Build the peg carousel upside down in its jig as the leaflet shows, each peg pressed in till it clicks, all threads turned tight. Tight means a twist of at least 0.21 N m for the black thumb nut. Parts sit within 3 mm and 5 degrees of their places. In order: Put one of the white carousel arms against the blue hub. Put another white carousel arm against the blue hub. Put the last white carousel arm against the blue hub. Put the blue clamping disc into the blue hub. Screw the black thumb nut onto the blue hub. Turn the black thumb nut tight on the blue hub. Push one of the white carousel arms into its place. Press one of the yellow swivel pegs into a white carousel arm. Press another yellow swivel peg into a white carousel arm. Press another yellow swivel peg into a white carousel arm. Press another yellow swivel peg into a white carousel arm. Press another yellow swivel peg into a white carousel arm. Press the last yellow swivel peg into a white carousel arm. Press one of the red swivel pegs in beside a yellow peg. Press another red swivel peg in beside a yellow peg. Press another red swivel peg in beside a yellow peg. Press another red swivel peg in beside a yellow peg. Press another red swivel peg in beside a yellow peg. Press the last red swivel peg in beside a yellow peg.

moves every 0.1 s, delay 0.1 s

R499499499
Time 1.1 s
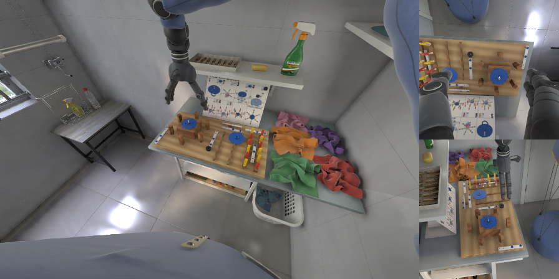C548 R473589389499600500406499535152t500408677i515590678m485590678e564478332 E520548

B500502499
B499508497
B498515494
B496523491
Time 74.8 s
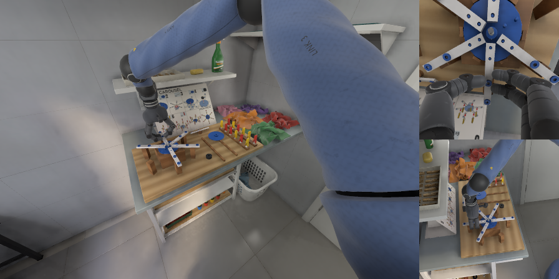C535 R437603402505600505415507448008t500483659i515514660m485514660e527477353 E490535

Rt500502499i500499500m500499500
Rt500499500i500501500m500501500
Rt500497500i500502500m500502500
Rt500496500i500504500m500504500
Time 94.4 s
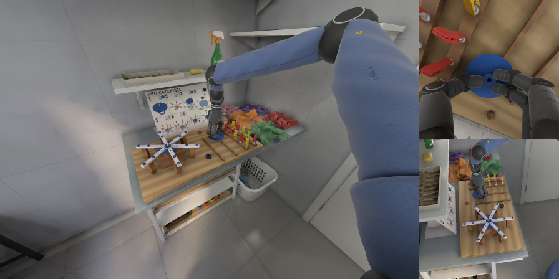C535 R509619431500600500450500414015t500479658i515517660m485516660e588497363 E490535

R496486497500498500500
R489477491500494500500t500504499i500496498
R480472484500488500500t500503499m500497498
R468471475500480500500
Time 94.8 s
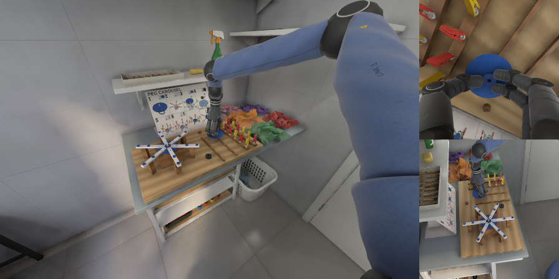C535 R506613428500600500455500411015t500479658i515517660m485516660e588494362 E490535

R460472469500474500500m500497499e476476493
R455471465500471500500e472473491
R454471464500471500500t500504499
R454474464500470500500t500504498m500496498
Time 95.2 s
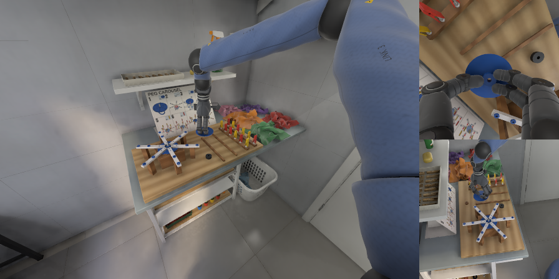C535 R489601416500600501492501400015t500478658i515517660m485516660e579484358 E490535

R454477464499469500500i500495498
R453481464499469500500e466481491
R452484463499469500500
R455488465500471500500i500495497
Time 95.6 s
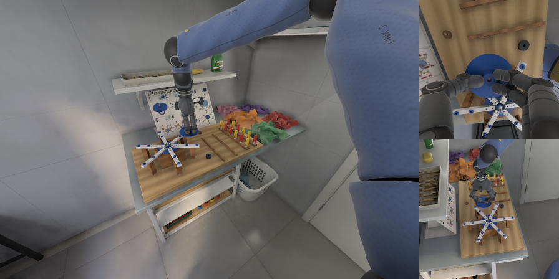C535 R470592401500600500536500407015t500479658i515517661m485516660e566474354 E490535

R459492468499474500500
R466496473499478500500
R470499477500481501500e478495496
R477506482500486501500
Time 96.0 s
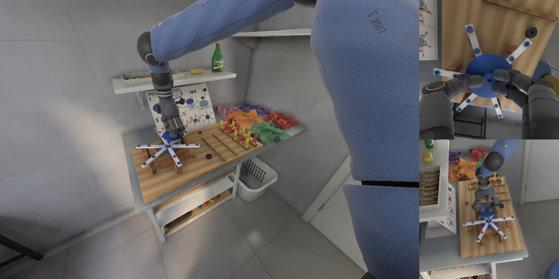C535 R454590389501600500567500426015t500479658i515517660m485516660e553469351 E490535

R485511488500491501500
R492512493499495500500t500503499
R497508497i500496498m500497498
R499504498500499501500
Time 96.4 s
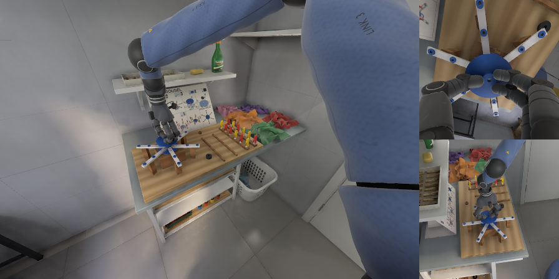C535 R448594384500600500576500435015t500479658i515517660m485516660e547469350 E490535

hold
hold
hold
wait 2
R500499499500500499500
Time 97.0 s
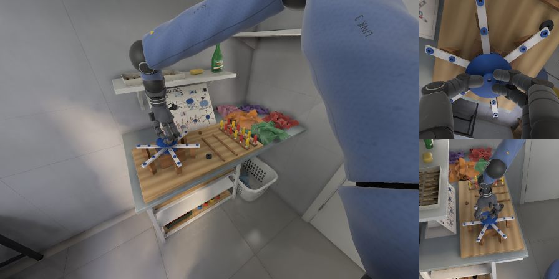C535 R448595384499600500577501436015t500478658i515517660m485516660e548470351 E490535

R500500499
R499501498500500498500
R499502498
R499503499
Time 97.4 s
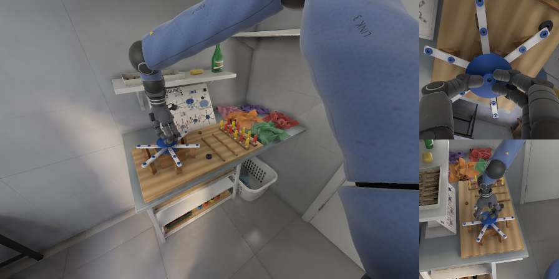C535 R448596384501600500577499436015t500478658i515517660m485516660e547470351 E490535

R499504499
R499505499
R499505498
R499505498
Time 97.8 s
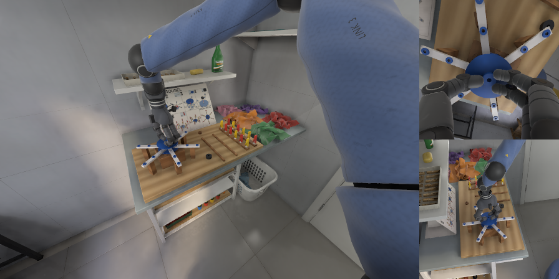C535 R448598384501600500577499436015t500478658i515517660m485516660e546471352 E490535

R499504499
R500504499
R500504499
R499504499
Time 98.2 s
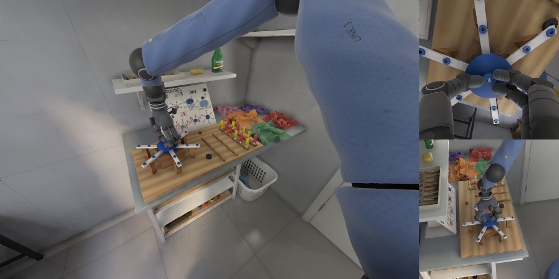C535 R448600384502600500577499436015t500478658i515517660m485516660e545473353 E490535

R499504499
R499502499
R499499499
hold
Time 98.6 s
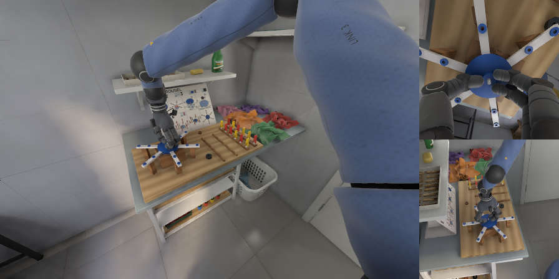C535 R448602384501600500577499436015t500478658i515517660m485516660e545474354 E490535

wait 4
Rt500502500
Rt500501500i500498499m500499500
Rt500499500i500501500m500501500
Rt500498500i500502500m500502500
Rt500497500i500503500m500503500
Rt500496500i500504500m500504500
R500497499t500492500i500510500m500510500
R500493499t500489501i500513500m500514500
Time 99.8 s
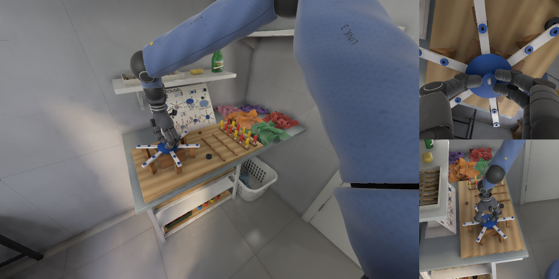C535 R448602384501600500577499436023t500475659i515520660m485520660e545474354 E490535

R502487499t500492501
R509479499500501500500m500507500
R520474499500502500500t500499500
R536482499500503500500t500500499
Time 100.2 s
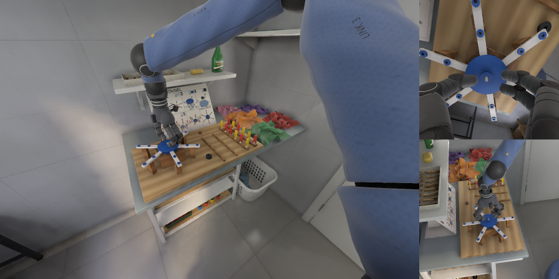C535 R451595384501600500576499435044t500465660i515532661m485532660e548471352 E490535

R549496498500504500500e546497497
R557504499500505500500e552501497
R559506499500505500500e555503496
R559506498500504500500e554505495
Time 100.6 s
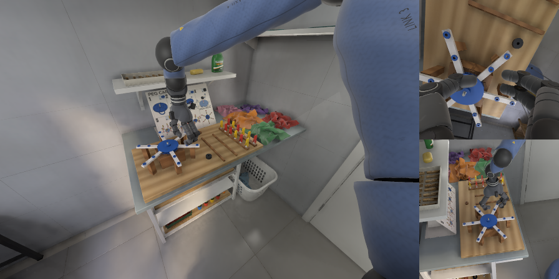C535 R472594384500600500572500431044t500466659i515532661m485532660e567468349 E490535

R556507498500504500500e551506494
R544515498500504500500
R529525499
R516531499
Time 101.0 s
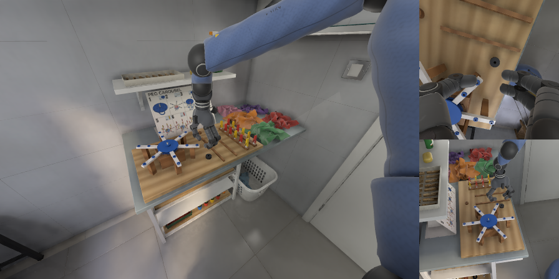C535 R493600384499600500568501427044t500466659i515532661m485532660e588471347 E490535

R507531499500501499500
R503526499e499514511
R503520499e499511508
R502514498e500509506
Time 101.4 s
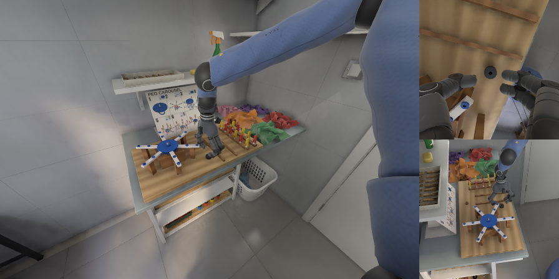C535 R497613384500600500567500426044t500466659i515532661m485532660e590478351 E490535

R501509498
hold
hold
hold
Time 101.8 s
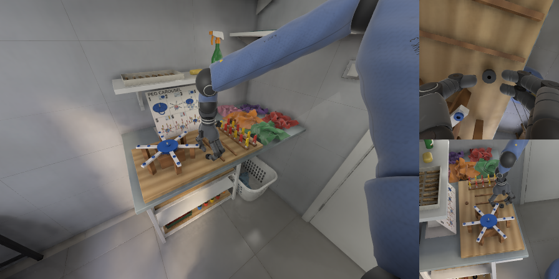C535 R497616384500600500567500426044t500466659i515532661m485532660e590480353 E490535

R499499499
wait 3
R499501499
R498503499
R498505499
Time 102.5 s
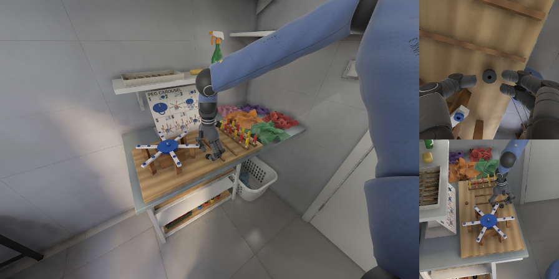C535 R497617384500600500567500426044t500466659i515532661m485532660e590481353 E490535

R499506499
R500507499
R500507499
R499506499
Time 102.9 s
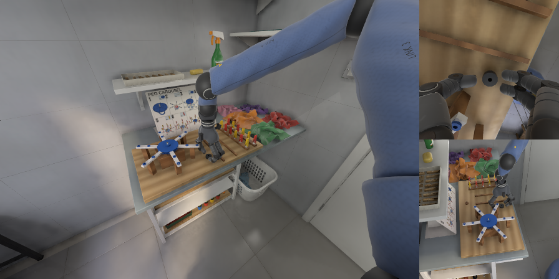C535 R497620384500600500567500426044t500466659i515532661m485532660e590482355 E490535

R499504499
R499502499
hold
hold
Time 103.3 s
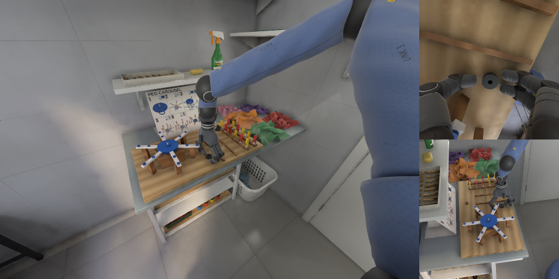C535 R497622384500600500567500426044t500466659i515532661m485532660e589484356 E490535

hold
Rt500507500i500494500m500495500
hold
Rm500495500
Rt500503500i500494500m500495500
Rt500502500i500494500m500495500
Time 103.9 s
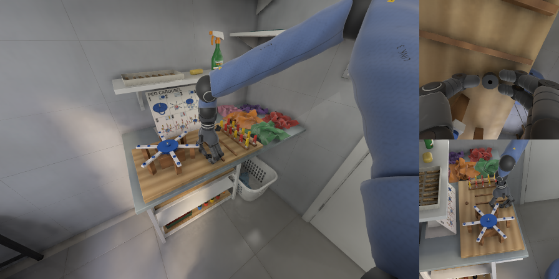C535 R497622384500600500567500426033t500472658i515527661m485528660e589484356 E490535

Rt500502500m500495500
Rt500503500i500494500m500495500
Rt500503500i500494500m500495500
Rt500499500i500499500m500495500
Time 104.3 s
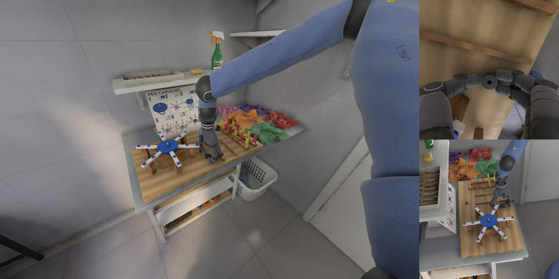C535 R497622384500600500567500426025t500474659i515522661m485523660e589484356 E490535

R499498499i500500499m500495500
Rt500501500i500498499m500500499
R499497499t500504498i500496498m500500499
R500492499t500506498i500495499m500499499
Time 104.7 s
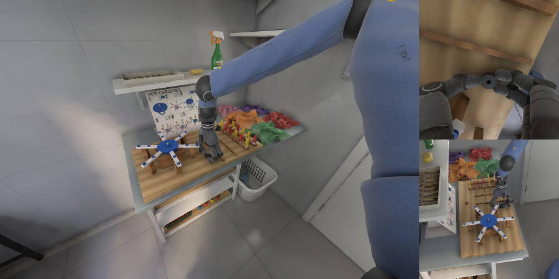C535 R497622384500600500567500426024t500473659i515520660m485519660e589484356 E490535

R500485499t500504498i500497499
R499472499500499500500i500496498m500498499e503485489
R497459499500497500500i500496498
R494447499500494500500
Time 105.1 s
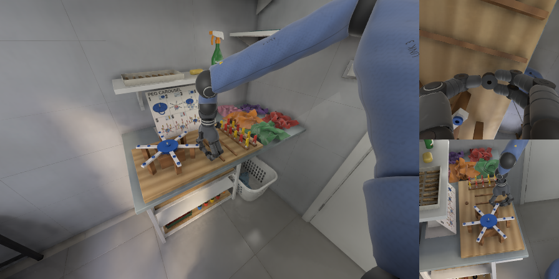C535 R497616384500600500567500426022t500475658i515520661m485519660e590480353 E490535

R491443499500490499500m500498499e497471479
R484453499500480499500t500504498i500496498e486473483
R476469499499470499500t500505498i500495498m500497499e477479490
R471485499499464499500e471486496
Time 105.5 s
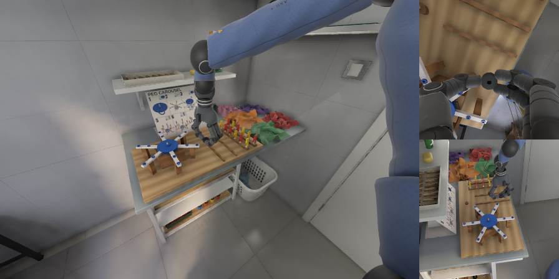C535 R493594384500600501579501439021t500475658i515519660m485519660e589468344 E490535

R470493500500461500500i500494498m500496499e470489498
R470495499500460500500e470491499
R469494499500460500500e470491498
R469495498500460500500e469491497
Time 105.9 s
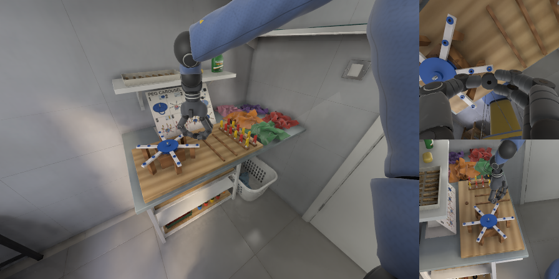C535 R481590384500600500600500490021t500475658i515519660m485519660e576462342 E490535

R469495499500460501500e469491496
R470496499499460501500
R470495499500460500500
R469495499500460500500
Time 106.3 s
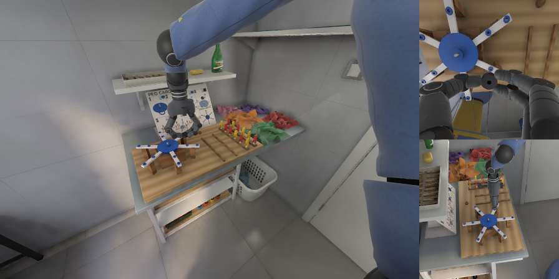C535 R469588384500600500588500547021t500475658i515519660m485519660e562458340 E490535

R469495498500461501500
R472497499500463501500e471493492
R475497499500466500500
R477500499500470500500
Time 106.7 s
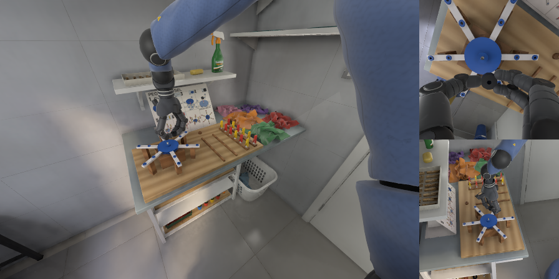C535 R456587384500600500549500587021t500475658i515519660m485519660e549454336 E490535

R481505499500476501500
R488513499500484501500
R494519499500492500500
R497517498500497500500
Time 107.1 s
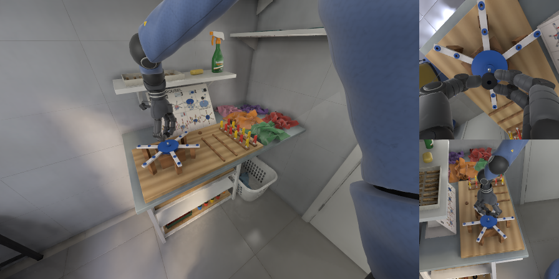C535 R448591384500600500513500599021t500475658i515519660m485519660e538454336 E490535

R498511498
R499505499
R500501499
hold
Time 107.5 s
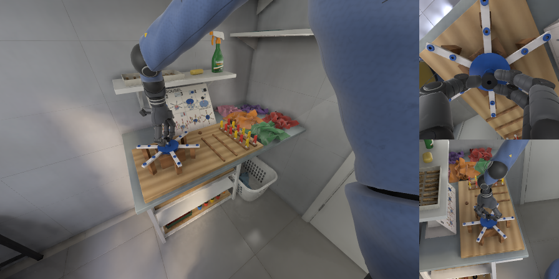C535 R448595384500600500512500599021t500475658i515519660m485519660e538456337 E490535

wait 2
R499499499
R499500500
R499501500
R499502499
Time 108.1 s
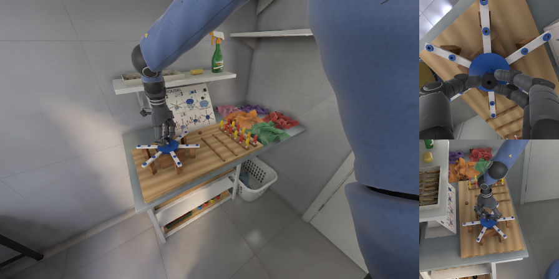C535 R448596384500600500512500599021t500475658i515519660m485519660e538456338 E490535

R499502499
R499503499
R499504499
R500505499
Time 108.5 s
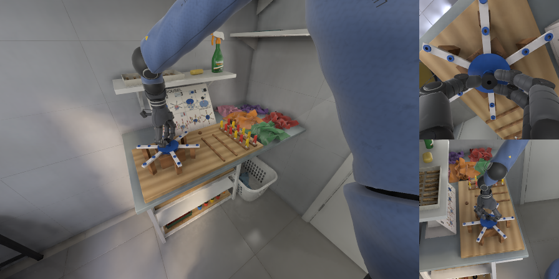C535 R448597384500600500512500599021t500475658i515519660m485519660e537457338 E490535

R500504499
R499502499
hold
hold
R499501499500503500500
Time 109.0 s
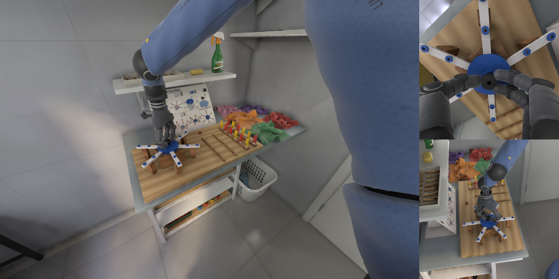C535 R448599384500600500512500599020t500475658i515518660m485518660e537458339 E490535

R499501499500515500500t500504500m500498499
R500501499500527500500t500503500i500496498
R500501499500533500500
R499501499500534500500
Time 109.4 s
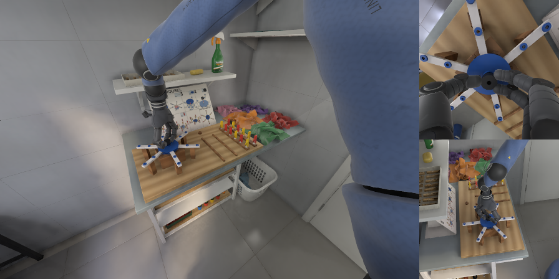C535 R448599384500600500532500595020t500475658i515518660m485518660e539460341 E490535

R499501499501535500500i500497499
R499501499501535499500
R499501498500535499500
R499501498500534500500
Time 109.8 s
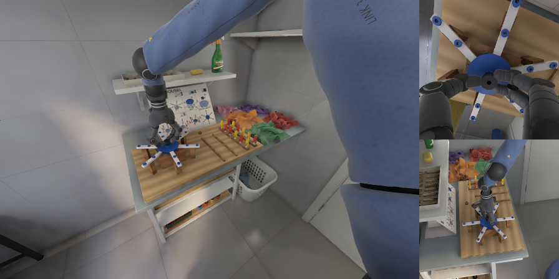C535 R448599384500600500573500568020t500475659i515518660m485519659e543464346 E490535

R499501499500534500500
R499501499500534500500
R499501499500535500500
R499501499500535500500
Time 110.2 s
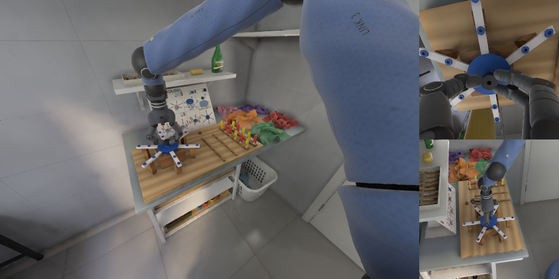C535 R448599384499600500597501525020t500475658i515518660m485519659e546470351 E490535

R500501499500535500500
R499501499500534499500
R499501498500535499500
R499501498500534500500
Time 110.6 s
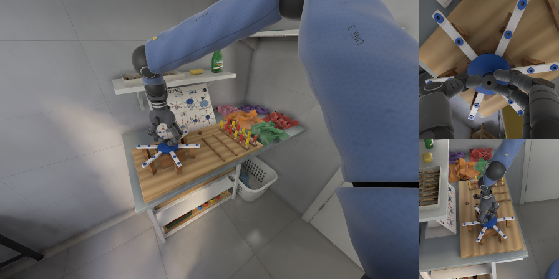C535 R448599384499600500597501475020t500475659i515518660m485519659e549475355 E490535

R500501498500534500500
R500501498500534500500
R499501499500535500500
R499501499500535499500
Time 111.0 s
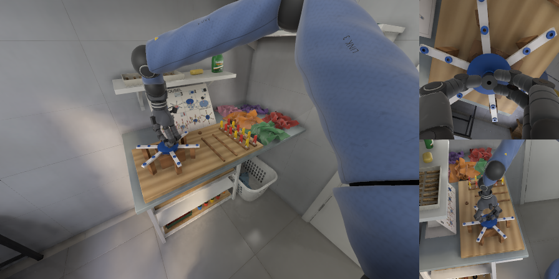C535 R448599384499600500574501433020t500475659i515518660m485519659e551480358 E490535

R498501498500535499500
R498501498500535500500
R499501498500534500500
R499501498500534500500
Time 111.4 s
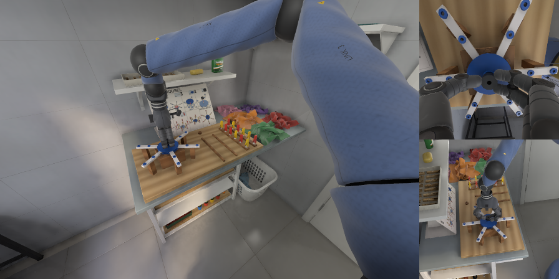C535 R448599384499600500532501405020t500475659i515518660m485519659e552485362 E490535

R499501498500534500500
R499501498500535500500
R499500498500535500500
R498501498500534499500
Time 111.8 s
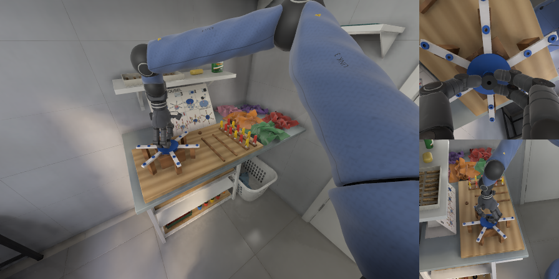C535 R448599384499600501483500402020t500475659i515518660m485519659e554490364 E490535

R498501498500534499500
R498501498500535500500
R499501499500535500500
R499500499500534500500
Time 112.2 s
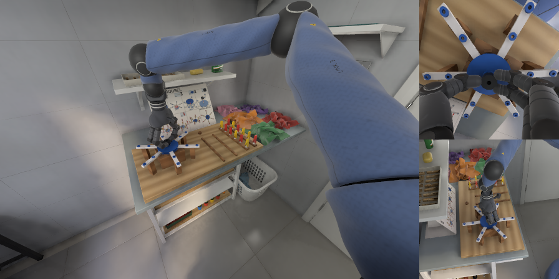C535 R448599384500600501438500422020t500475659i515518660m485518659e554495367 E490535

R498501499501534500500
R498501499501534500500
R498501498500535500500
R498501499500535500500
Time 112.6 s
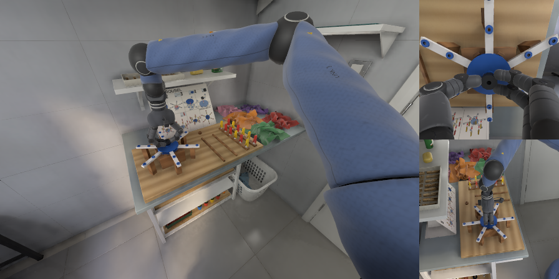C535 R448599384500600501408501461020t500475659i515518660m485519659e554499369 E490535

R498500499500534500500
R499501498500535500500
R499501498500535500500
R499501499500534500500
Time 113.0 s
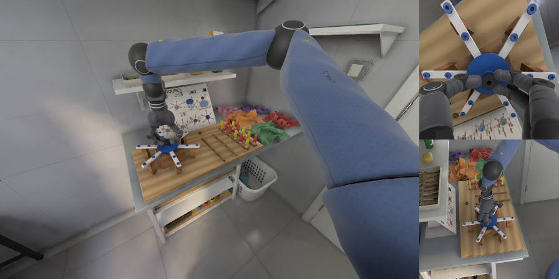C535 R448599384500600501400500510020t500475659i515518660m485518659e554503371 E490535

R498501499500534500500
R498500499500534500500
R498501499500534500500
R498501499500534500500
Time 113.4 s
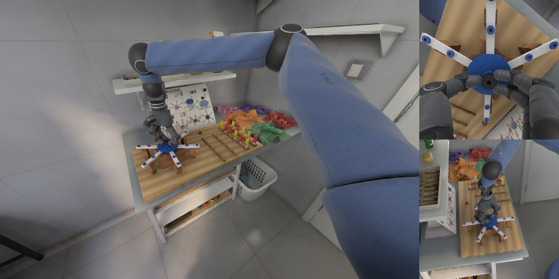C535 R448599384501600500417500556020t500475659i515518660m485518659e553504371 E490535

R499501499500535500500
R499501499500533500500
R499500499500522500500m500499500
R499500499500509500500
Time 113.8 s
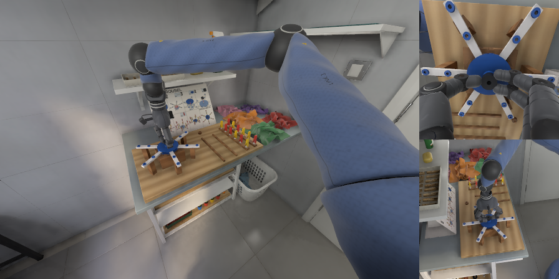C535 R448599384501600500454501589020t500475659i515518660m485519659e553505371 E490535

hold
hold
R499499499
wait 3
R499499499
hold
